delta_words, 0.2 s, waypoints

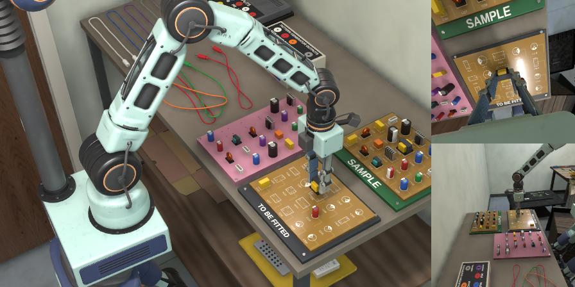R 153 1255 1196, 0 100 0, 51 0 -86, 33. Camera 1312, -5 68 73, 100 7 0

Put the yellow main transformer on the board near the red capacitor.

R down 9 tipaway 0 close 8
